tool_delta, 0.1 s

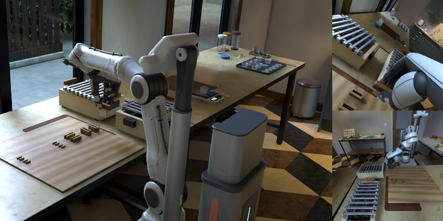R -222 707 1772, 4 100 6, 57 -7 82, 12, tips 22 51 176, 34 84 178, 9 84 178, -14 61 80, -31 60 72. Base. Camera 867, 3 38 93, 100 -8 0

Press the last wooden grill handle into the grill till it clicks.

R463533486500500500489t504535485i497483493m499483492r500501500l501500500 B500500500
